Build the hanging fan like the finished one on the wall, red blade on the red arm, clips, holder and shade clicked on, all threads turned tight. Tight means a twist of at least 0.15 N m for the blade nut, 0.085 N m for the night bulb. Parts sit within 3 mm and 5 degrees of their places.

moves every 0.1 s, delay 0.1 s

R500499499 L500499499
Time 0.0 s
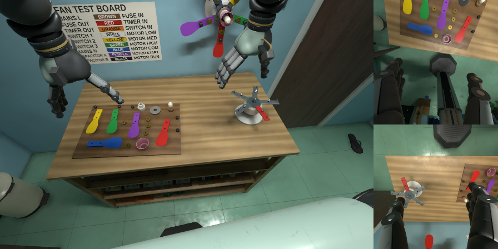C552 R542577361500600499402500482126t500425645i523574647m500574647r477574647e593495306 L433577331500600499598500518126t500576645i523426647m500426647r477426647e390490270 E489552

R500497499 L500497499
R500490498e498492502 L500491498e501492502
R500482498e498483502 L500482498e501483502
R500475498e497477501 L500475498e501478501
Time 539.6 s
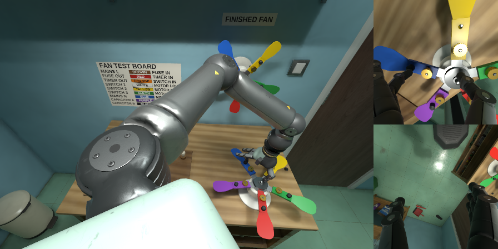C542 R631579221499600500457500590126t500425645i523574647m500574647r477574647e590496159 L576661353495599509552510415092t500553645i523397629m500444645r477398630e520547361 E564542

L499514499m500508502
L498515500m500511503
L498517500m500513504
L498518500t500502501m500514504
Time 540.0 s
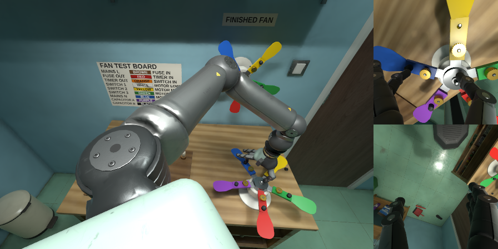C542 R632579221499600500457500590126t500425645i523574647m500574647r477574647e591496160 L577662353495599509552510415093t500551644i523397629m500441644r477398630e522548361 E564542

L497519500t500503501m500516504
Lt500504501m500518504
Lt500505501m500520504
Lt500506501m500522504
Lt500506501m500523504
Lt500506501m500525504
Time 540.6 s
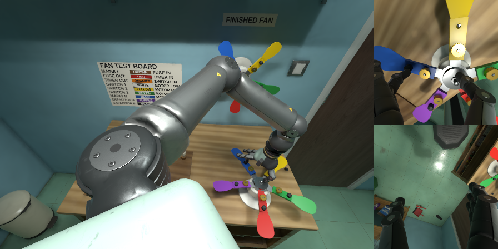C542 R632579222499600500457500590126t500425645i523574647m500574647r477574647e592496161 L577662354495599509552511416093t500551645i523397629m500441645r477398630e522548361 E564542

Lt500506501m500526504
L497510500m500527503
L497493499t500506500m500528502
L498482498
L498478499t500499500m500511500
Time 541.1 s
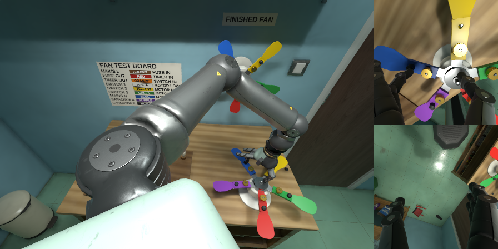C542 R632579221499600499457500590126t500425645i523574647m500574647r477574647e591496160 L576660353494599509552511415085t500556646i523397629m500453648r477398630e521547360 E564542

L496483498t500497500m500488499
Lm500482499
L498497498
Lm500491499
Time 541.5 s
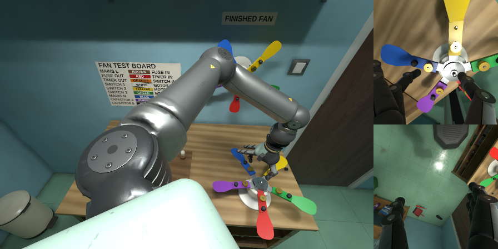C542 R631579221499600499457500590126t500425645i523574647m500574647r477574647e590496158 L575654352496600508552509415080t500555645i523397629m500457648r477398630e517543362 E564542

hold
hold
L499493500
L498487499
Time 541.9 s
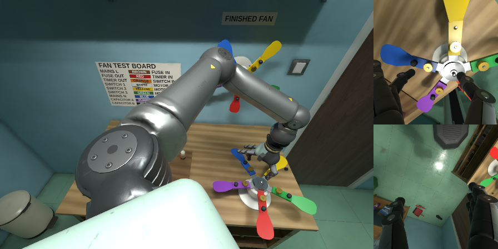C542 R631579221499600499457500590126t500425645i523574647m500574647r477574647e590496158 L575654352495600507552509415087t500554645i523397629m500449647r477398630e517543362 E564542

L499485499
L499487499
L499492499
hold
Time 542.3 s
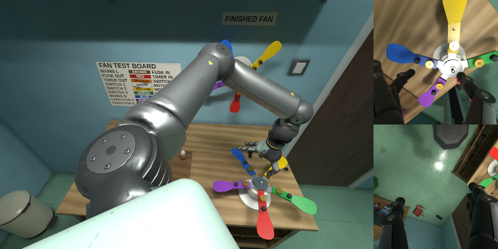C542 R631579221499600499457500590126t500425645i523574647m500574647r477574647e590496159 L576649352496600507552509415087t500554645i523397629m500449647r477398630e516540362 E564542

hold
hold
B501500500
B505497499
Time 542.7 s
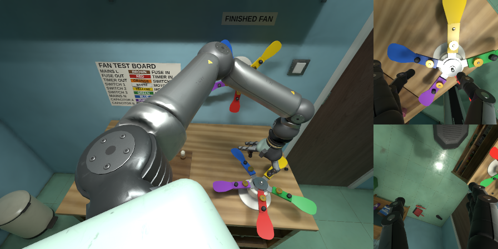C542 R631579221499600499457500590126t500425645i523574647m500574647r477574647e590496158 L575648352495600507552509415087t500554645i523397629m500449647r477398630e515540362 E564542

B513493499
B522488498
B530484497
B537479496
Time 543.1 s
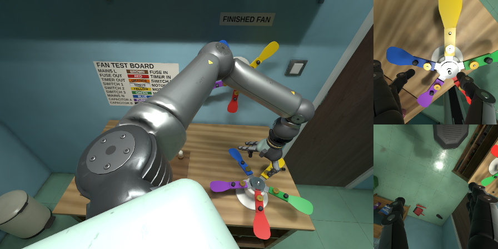C542 R632578221500600499457500590126t500425645i523574647m500574647r477574647e592496159 L577648352496600507552508415087t500554645i523397629m500449647r477398630e518540362 E564542

B543476496
B546475496
B549474495
B548473495
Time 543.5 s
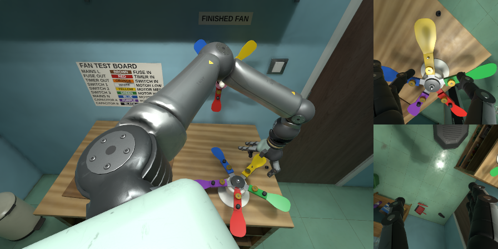C542 R631579221499600499457500590126t500425645i523574647m500574647r477574647e590496159 L576648352495600507552509415087t500554645i523397629m500449647r477398630e516540362 E564542

B547474496
B544476496
B540478496
B534481497
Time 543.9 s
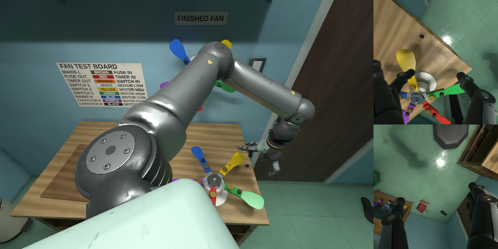C542 R631579221499600499457500590126t500425645i523574647m500574647r477574647e589496159 L575648352495600507552509415087t500554645i523397629m500449647r477398630e515540362 E564542

B526486498
B517490498
B509495499
hold
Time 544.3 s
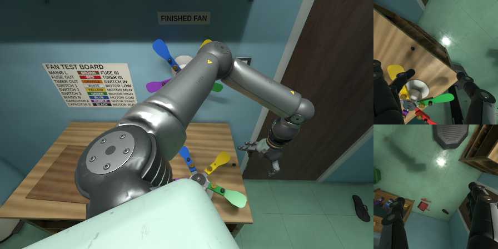C542 R630579221499600499457500590126t500425645i523574647m500574647r477574647e588496158 L574648352495600507552509415087t500554645i523397629m500449647r477398630e513540362 E564542

hold
hold
hold
hold
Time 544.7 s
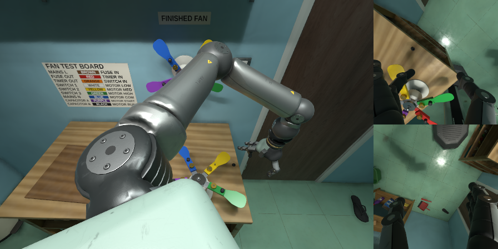C542 R631579221499600499457500590126t500425645i523574647m500574647r477574647e590496158 L576648352496600507552508415087t500554645i523397629m500449647r477398630e516540362 E564542

hold
hold
hold
hold
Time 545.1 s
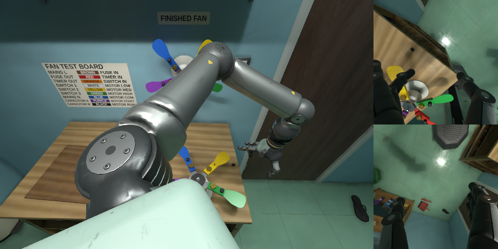C542 R631579221499600499457500590126t500425645i523574647m500574647r477574647e589496159 L575648352495600507552509415087t500554645i523397629m500449647r477398630e515540362 E564542

hold
Lt500501500m500498500
Lt500507501m500492501
Lt500515501m500484501
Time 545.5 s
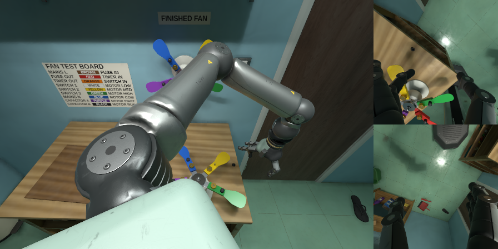C542 R631579221499600499457500590126t500425645i523574647m500574647r477574647e590496158 L576648352496600507552509415088t500554645i523397629m500449647r477398630e516540362 E564542

Lt500517501m500481500
Lt500516499m500485499
hold
hold
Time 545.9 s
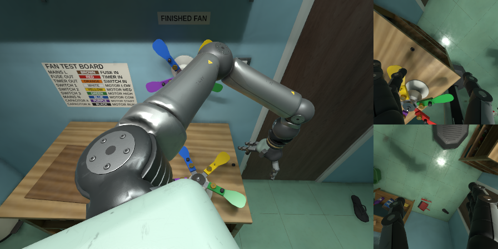C542 R631579221499600499457500590126t500425645i523574647m500574647r477574647e590496158 L575648352495600507552509415123t500570646i523397629m500429647r477398630e515540362 E564542

Lt500503499
Lt500501500r500499499
L499498500t500496500m500504500
L498497502t500492500m500507500
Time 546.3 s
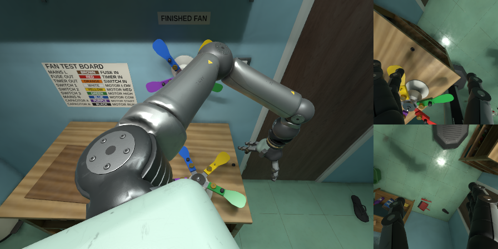C542 R631579221499600499457500590126t500425645i523574647m500574647r477574647e590496158 L575648352495600507552509415126t500575645i523397629m500426647r477398630e515540362 E564542

L497496503500499500500t500490500m500510500
L496495504t500490499m500510499
L496495504500499500500t500491499m500511499
L496496503500499500500t500492500m500511500
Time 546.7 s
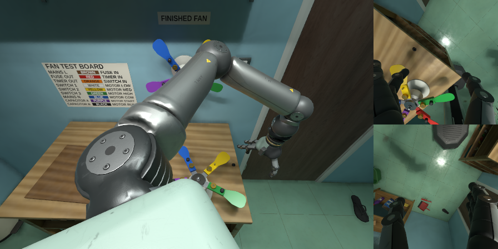C542 R631579221499600499457500590126t500425645i523574647m500574647r477574647e590496159 L575646354495600507553509416108t500564645i523397629m500438647r477399630e514540363 E564542

L496500504500499500500t500494500m500511500
L495506507t500494500m500511500
L494511509t500493500m500512498
L494512510499500499500t500493499m500512493
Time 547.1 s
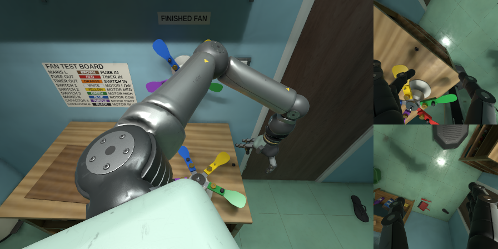C542 R631579221499600499457500590126t500425645i523574647m500574647r477574647e590496159 L573648357495600507554509416088t500557645i523397629m500451646r477399630e513540364 E564542

L494513511t500492500m500512489
L494514511t500491500m500511486
L494514510t500491497m500510490
L494514510500499499500t500491493m500510494
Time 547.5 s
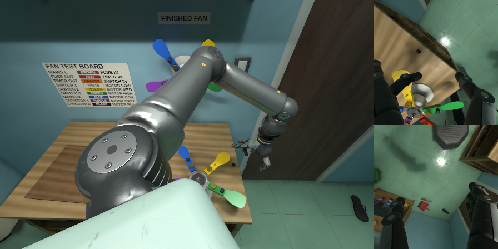C542 R631579221499600499457500590126t500425645i523574647m500574647r477574647e590496158 L571654361496600506554507416064t500549645i523397629m500467634r477399630e511543365 E564542

L494514511499499499500t500491490m500509498
L493515510t500491488m500506500
L493515510t500490489m500504500
L494515510t500490492
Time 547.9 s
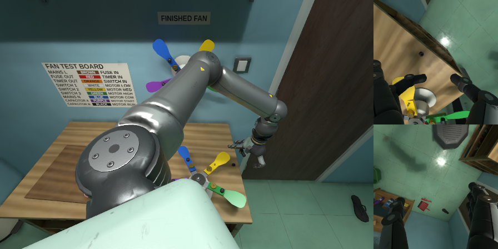C542 R631579221499600499457500590126t500425645i523574647m500574647r477574647e590496158 L569661366496600505555506417043t500537635i523397629m500476631r477399630e509547366 E564542

L494514511500500499500t500492496
L494514510t500493499
L494514509499500499500t500504503m500501499
L495512508t500496501m500501500e498514501
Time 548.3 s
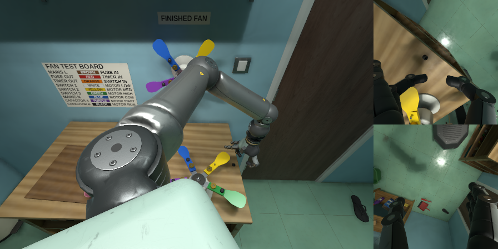C542 R631579221499600499457500590126t500425645i523574647m500574647r477574647e590496158 L567668371497600504555505417033t500527628i523397629m500477631r477399630e508551366 E564542

L495513508
L495512508
L495512508
L495511507500501499500
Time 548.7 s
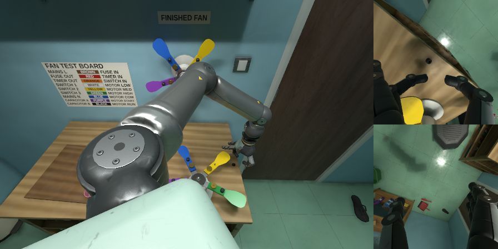C542 R631579221499600499457500590126t500425645i523574647m500574647r477574647e590495158 L565673375498600504555504416030t500525629i523397629m500478631r477399630e507555367 E564542

L496510505
L497509504
L497509504
L498508504m500499500
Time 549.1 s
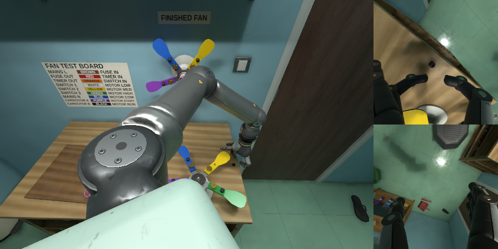C542 R631579221499600499457500590126t500425645i523574647m500574647r477574647e590496158 L563678377498600503554504416029t500524629i523397629m500478631r477399630e507558367 E564542

L498508503499500500500
L497508503
L497507502
L498505501
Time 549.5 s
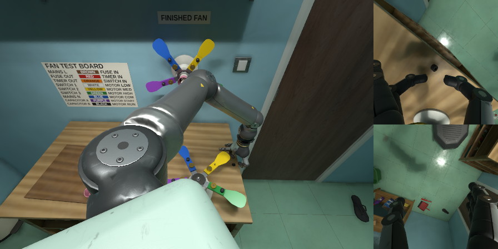C542 R631579221499600499457500590126t500425645i523574647m500574647r477574647e590495158 L562682379498600502554503416029t500524629i523397629m500477631r477399630e508560366 E564542

L499504500
L499503499
L499503499
L499504500
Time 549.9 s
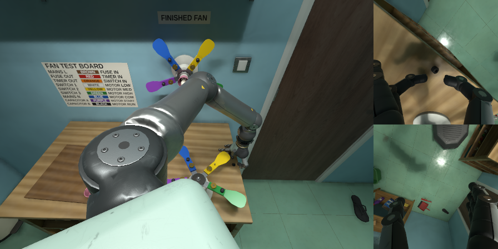C542 R631579221499600499457500590126t500425645i523574647m500574647r477574647e590496158 L562684379498600502554503416029t500524629i523397629m500477631r477399630e508562365 E564542

L499503500
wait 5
L500498499
hold
hold
L499497499
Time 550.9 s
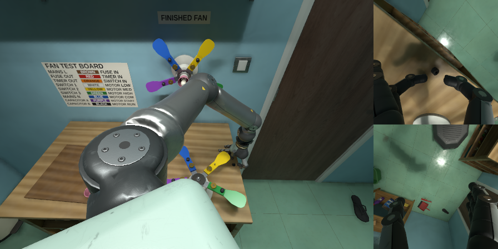C542 R631579221499600499457500590126t500425645i523574647m500574647r477574647e590496158 L562686380498600502554503416029t500524629i523397629m500477631r477399630e509563365 E564542

L500486500500499499500t500504500m500496500
L501474501500498499500t500507500m500494500
L501464501500498500500
L501459501500498500500
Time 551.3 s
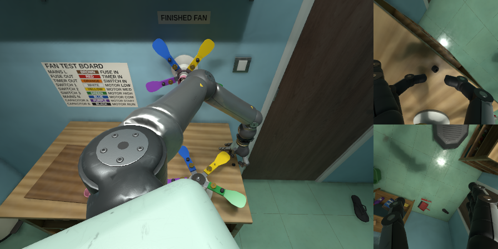C542 R631579221499600499457500590126t500425645i523574647m500574647r477574647e590495158 L563680380499600502555503417034t500526629i523397629m500475631r477399630e506559366 E564542

L501457500500497500500
L497459497500497501500t500501500
L488465492500497501500
L477475487500498500500
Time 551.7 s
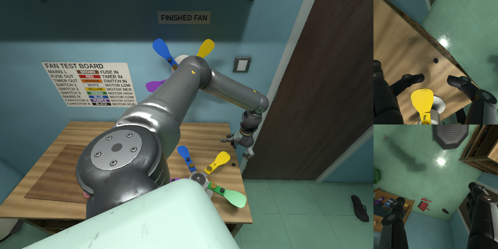C542 R631579221499600499457500590126t500425645i523574647m500574647r477574647e590496158 L563662381499600503559503419042t500531629i523397629m500471631r477399630e501550369 E564542

L469486483500498500500
L463495480499497500500
L462500479499497500500
L462501480500498501500
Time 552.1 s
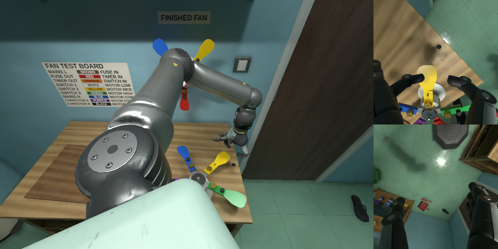C542 R631579221499600499457500590126t500425645i523574647m500574647r477574647e590496158 L551655374499600503562503421042t500531629i523397629m500471631r477399630e487547372 E564542

L462501479500498501500e471502501
L464501479499497500500e469502500
L469507483
L476514487500498500500
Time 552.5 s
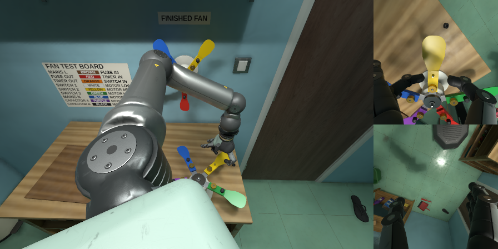C542 R631579221499600499457500590126t500425645i523574647m500574647r477574647e590496159 L535656366499600503565503424042t500531629i523397629m500471631r477399630e472549373 E564542

Re501500502 L487515492e495510500
L495514497
L499508499500499500500
L500502499
